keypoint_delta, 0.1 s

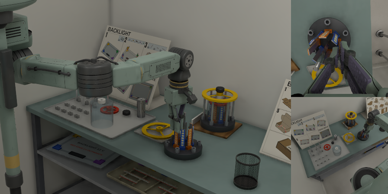R 122 719 1524, 0 100 0, -82 0 -57, 3. Camera 827, 1 37 93, 100 -2 0

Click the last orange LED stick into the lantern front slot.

R500498500508500506492500494
